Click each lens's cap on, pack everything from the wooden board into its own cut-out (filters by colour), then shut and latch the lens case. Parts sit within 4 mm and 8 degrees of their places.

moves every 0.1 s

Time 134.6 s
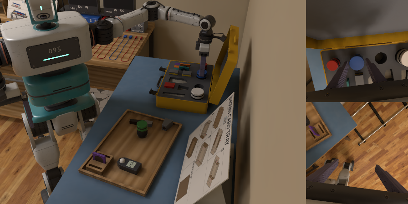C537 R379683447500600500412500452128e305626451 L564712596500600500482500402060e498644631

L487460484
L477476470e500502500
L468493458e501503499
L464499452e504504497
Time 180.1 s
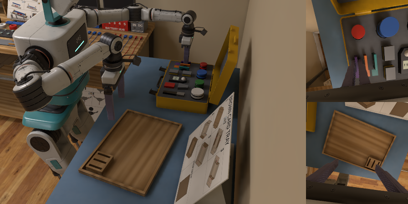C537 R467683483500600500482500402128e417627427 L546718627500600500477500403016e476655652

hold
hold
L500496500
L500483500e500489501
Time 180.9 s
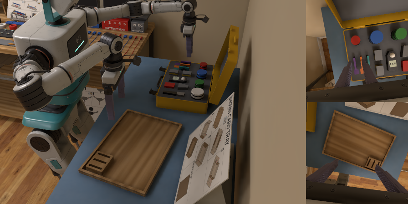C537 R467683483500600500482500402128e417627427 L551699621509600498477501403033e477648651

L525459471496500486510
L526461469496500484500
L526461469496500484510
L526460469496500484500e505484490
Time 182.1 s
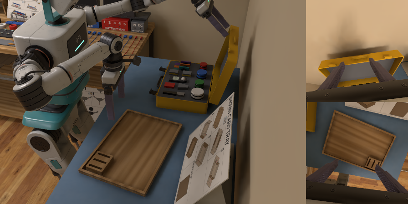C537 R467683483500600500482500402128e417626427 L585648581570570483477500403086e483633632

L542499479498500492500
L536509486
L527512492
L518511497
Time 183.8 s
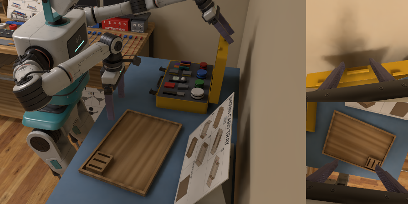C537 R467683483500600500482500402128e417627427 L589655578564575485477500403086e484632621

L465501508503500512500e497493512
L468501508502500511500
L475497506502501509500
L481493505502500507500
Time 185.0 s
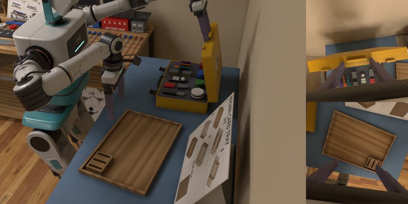C537 R467683483500600500482500402128e417627427 L564656583532594493477500403086e483625619

hold
L500500499500500500460
L500500499500500500460
L500500500500500500460
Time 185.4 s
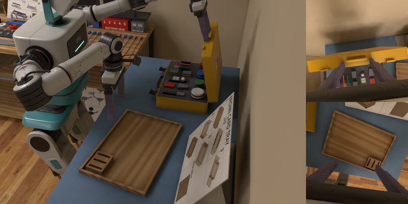C537 R467683483500600500482500402128e417627427 L564656583532595492477500403086e483625619

hold
L500500500500500500460
L500500500500500500490
L500500500500500500490
L500500500500500500490
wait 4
L486503503
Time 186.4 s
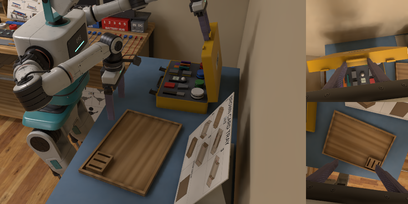C537 R467683483500600500482500402128e417627427 L564656583532595492477500403070e483625619

L471507507
L461512509
L458516510e492516542
L458521510e490515538
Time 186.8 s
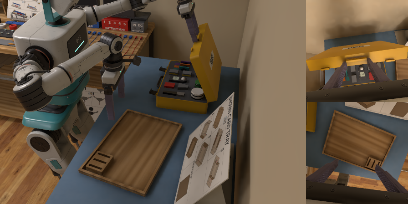C537 R467683483500600500482500402128e417627427 L550660587534594492478500402070e481633639

L459524510501501503500
L461528509
L464530509
L467533508
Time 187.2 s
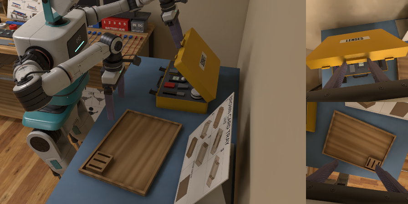C537 R467683483500600500482500402128e417627427 L532671591533594492477500403070e475641654

L469536508
L472539507
L476540506
L480542505e487513515
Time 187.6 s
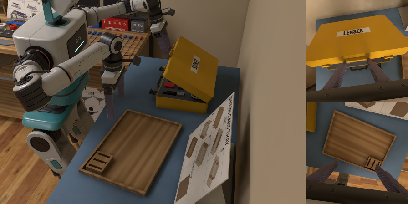C537 R467683483500600500482500402128e417627427 L520685594533594492477500403070e468649664

L483543505e486512515
L488541504
L491538503
L495532502
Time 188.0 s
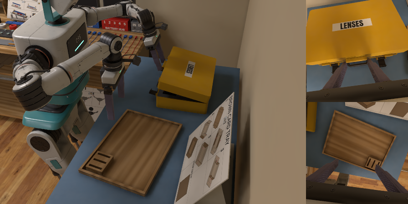C537 R467683483500600500482500402128e417626427 L512705596532594493477500403070e463655669

L498525501
L501514501
L502507500
L503503500
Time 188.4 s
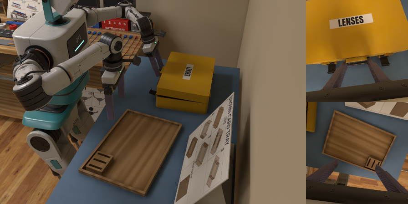C537 R467683483500600500482500402128e417627427 L510712596531595493477500403070e461658670

L503503500
L503503500
L503503500
L503503500
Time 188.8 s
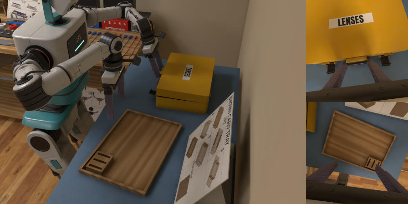C537 R467683483500600500482500402128e417626427 L510714596531595493477500403070e461658670

L503503500
L503502500
L503502500
hold
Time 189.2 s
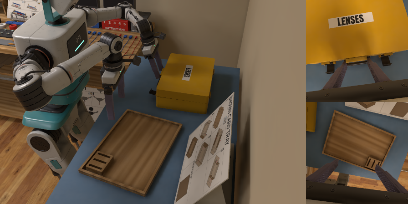C537 R467683483500600500482500402128e417626427 L510715596531595493477500403070e461659671

hold
hold
L500500500
hold
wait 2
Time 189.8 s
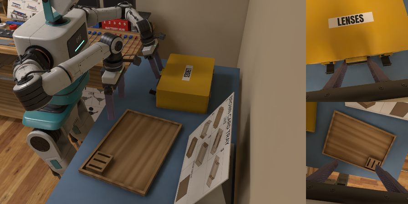C537 R467683483500600500482500402128e417626427 L510716596532595493477500403070e461659671

R504503516500500499490 L500500500500500500514
R508505533500501498476 L499499501500500500503
R510507544499501497500 L490494508501500502500
R511508549499501496475e535487528 L481490518501500504490
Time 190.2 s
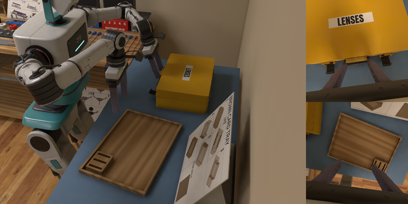C537 R470685495502600499481500402104e427624433 L509715597531595493477500403071e460658671

R511508552500500496500e536487533 L481493536501500505490
R512508553500500496486e535490536 L493500548501500504460
R513509552500501497500e534492540 L499505553501500505460
R512509551500501497486e531494542 L500508550501500505460
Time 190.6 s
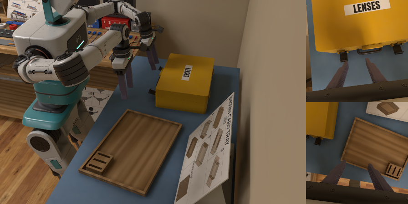C537 R475689518507600498480499402077e443619450 L504714616524597494477500403058e446654682

R512508552500501496500e528495544 L500520536501500504460
R513509552500501496486e525497547 L501532521501499502464
R514509552500501496500 L504535509
R513509552500501496486 L505529501
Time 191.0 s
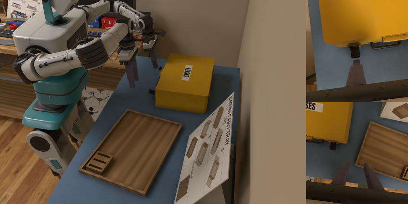C537 R481693541513599496478499402049e454617471 L505726627520598495477500403000e440654685

R512508552500500496500 L506511498
R513509551500500496483 L507493498
R514515548500501496500 L506483498
R514524542500501496489 L508479498
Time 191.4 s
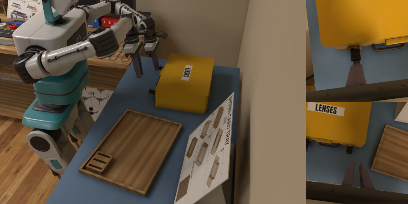C537 R486698564518598495477499403018e460620495 L507726627520598496477500403000e442655684

R512537526501500497500 L512479497
R511547511501500498495 L515482496
R509548502e505522507 L516486496
R506545499 L513490496500500500517
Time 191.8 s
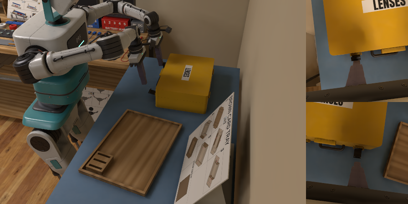C537 R491716571520598494477499403000e462630504 L513718625520598496477500403000e446655682

R505540498 L499494500
R504533498 L486494504500500500540
R505514498 L486481504500500499540
R507495498 L492467501500500500540
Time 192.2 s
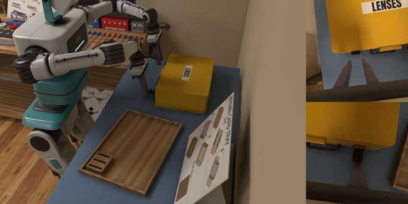C537 R493730571520598495477500403000e464638505 L510713626520598496477500403044e444653683

R507484498 L498459500500500500529
R508480498 L500459500500500501525
R513479497 L500465500
R516482496 L500474500
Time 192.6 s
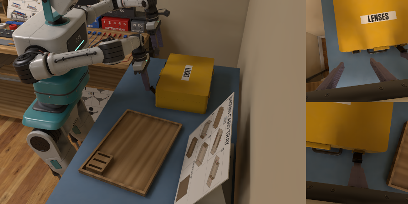C537 R495723570520598495477500403000e463634504 L509697626520598495477500403090e446650682

R517486495 L500486500
R514490496500500500517 L501496500
R500493500
R486493503500500499540
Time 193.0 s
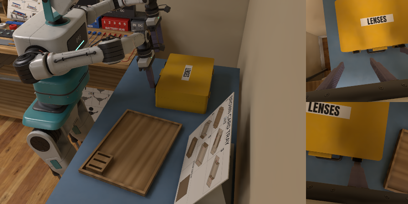C537 R500717569520598495477500403006e463633503 L509692626520598495477500403090e447650681

R486481503500500499539
R493467502500500500540
R498460501500500501528
R499459500500500501524
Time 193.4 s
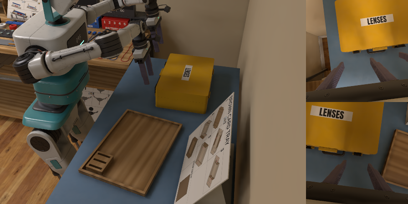C537 R496704570520598496477500403073e461626502 L509692626520598495477500403090e447650681

R500464500
R500473500
R500486500
R500496500
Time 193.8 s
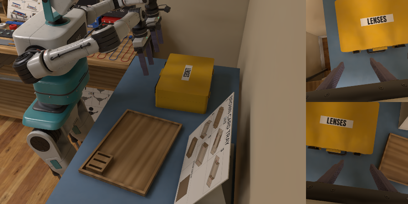C537 R496692570520598496477500403091e460620501 L509692626520598496477500403090e447650681

hold
hold
hold
hold
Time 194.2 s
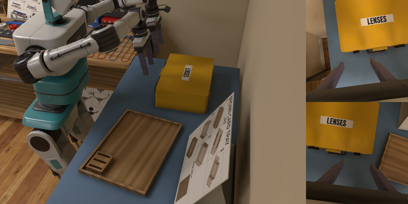C537 R496692570520598495477500403091e460620501 L509692626520598496477500403090e447650681

hold
hold
hold
hold
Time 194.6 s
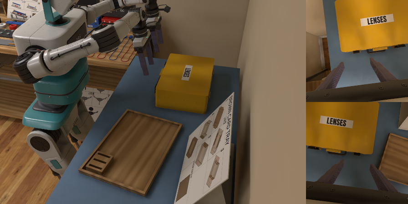C537 R496692570520598495477500403091e460620501 L509692626520598496477500403090e447650681

done
